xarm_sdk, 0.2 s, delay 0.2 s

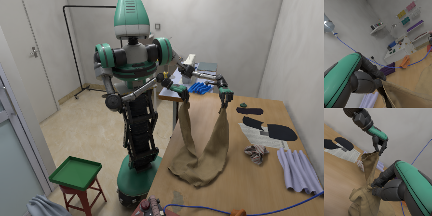R 325 221 1108, 26 27 -93, 66 65 37, 0, tips 14 40 126, 23 51 126, 7 52 127, -10 43 56, -22 42 51. L 497 399 1103, 53 -27 -80, -72 34 -60, 0, tips 15 -42 125, 26 -48 125, 6 -49 126, -11 -43 56, -22 -41 51. Base. Camera 1301 -420 1731, -78 37 -51, 44 90 -1
right.set_servo_cartesian([325.3, 220.9, 1107.6, 158.1, -0.4, 134.9])
right.set_gripper_position(0)
right.move_thumb(14.1, 40.1, 125.7)
right.move_index(23.1, 51.2, 126.0)
right.move_middle(6.5, 51.8, 127.4)
right.move_ring(-9.9, 43.5, 55.6)
right.move_little(-21.8, 41.6, 50.7)
left.set_servo_cartesian([497.4, 399.2, 1102.8, -143.3, -0.6, -115.9])
left.set_gripper_position(0)
left.move_thumb(14.9, -42.0, 125.0)
left.move_index(25.7, -47.9, 125.0)
left.move_middle(6.1, -48.6, 125.9)
left.move_ring(-10.5, -43.1, 55.8)
left.move_little(-21.9, -41.4, 51.0)
base.move(0.0, 0.0, 0.0)

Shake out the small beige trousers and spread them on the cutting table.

right.set_servo_cartesian([321.6, 224.6, 1103.3, 158.1, -0.4, 135.4])
right.move_thumb(19.1, 76.2, 108.6)
right.move_index(18.9, 33.2, 117.7)
right.move_middle(4.0, 32.1, 115.7)
right.move_ring(-10.0, 43.7, 55.4)
right.move_little(-21.3, 41.4, 50.9)
left.set_servo_cartesian([493.6, 402.9, 1097.3, -143.8, -0.6, -115.9])
left.move_thumb(18.6, -75.5, 108.0)
left.move_index(18.4, -33.0, 117.7)
left.move_middle(4.1, -32.1, 115.1)
left.move_ring(-10.7, -43.5, 55.6)
left.move_little(-21.5, -41.4, 51.0)
base.move(0.0, 0.1, 0.0)
